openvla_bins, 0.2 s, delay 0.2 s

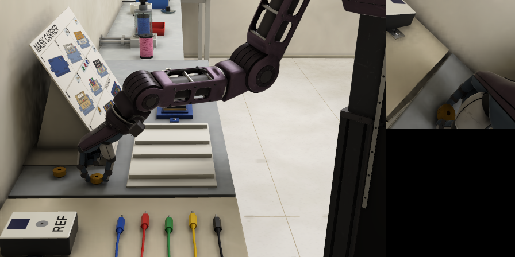R -193 96 1083, -1 92 38, -100 0 -3, 12, tips 13 22 104, 13 56 105, 5 37 57, -8 34 52, -17 33 47. Base. Camera 522, 1 -92 -38

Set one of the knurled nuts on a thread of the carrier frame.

130 113 123 128 128 128 0 128 128 128 128 128 128 128 128 128 128 129 127 128 129 127 128 128 128
